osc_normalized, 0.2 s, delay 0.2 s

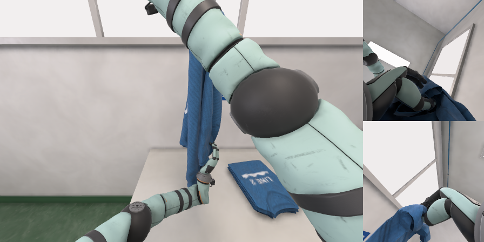R 556 -77 883, 68 -58 -44, 32 -30 90, 0, tips 9 29 105, 18 41 105, 3 42 107. L 569 -132 384, 89 1 45, 40 43 -81, 37, tips 13 -14 105, 17 -67 106, 4 -60 105. Base. Head 0 22. Camera 103 0 724, 91 0 -41, 0 -100 0

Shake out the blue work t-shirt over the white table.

[0.000, 0.000, 0.000, 0.000, 0.000, 0.000, 1.00, 0.000, 0.000, 0.000, 0.000, 0.000, 0.000, 0.000, 0.000, 0.000, 0.000, 0.000, 0.000, 0.000, 0.000, 0.000, 0.44, 0.000, -0.017, 0.000, 0.000, 0.024, 0.000, 0.000, 0.019, 0.000, 0.000, 0.000, 0.000, 0.000, 0.000]
